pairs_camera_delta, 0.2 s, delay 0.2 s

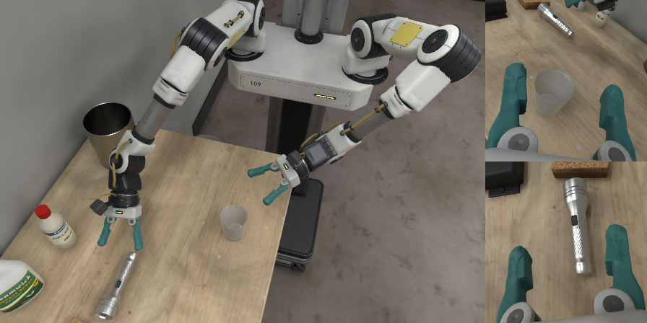R -285 190 858, -10 99 6, -99 -10 7, 72. L 43 61 895, -87 49 0, -41 -73 54, 72. Camera 919, 1 -62 -78

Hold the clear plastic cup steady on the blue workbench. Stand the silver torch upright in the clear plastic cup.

R: position x=-7 y=+35 z=+11 rotation rx=+0.5 ry=+3.3 rz=+4.3 | L: position x=-22 y=+43 z=+47 rotation rx=-2.9 ry=-0.9 rz=+2.4
